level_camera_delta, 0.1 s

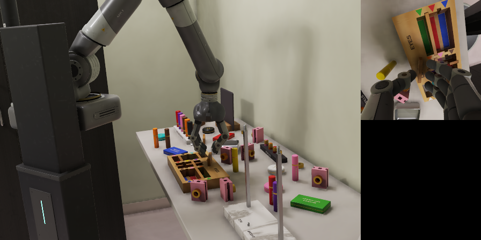R 65 495 1531, -7 100 1, -99 -7 14, 21, tips 0 -23 176, 30 21 179, 0 21 179, -30 21 178. Base. Camera 593, -2 24 97, 100 8 0

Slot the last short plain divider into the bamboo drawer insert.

R500503501500500500501t500500500i500500500m500500500r500500500 B500500500
